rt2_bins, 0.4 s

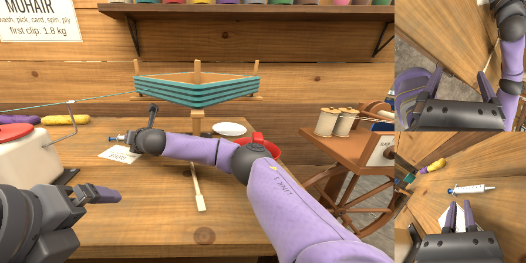R 623 -251 38, 96 -5 -28, -18 -88 -45, 14. L 353 -72 73, 38 -56 -74, -15 -83 54, 68. Head -46 24. Camera 146 -68 271, 63 -65 -41, -72 -70 0

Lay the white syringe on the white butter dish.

0 143 143 128 91 142 115 203 128 128 128 128 128 128 0 128 128
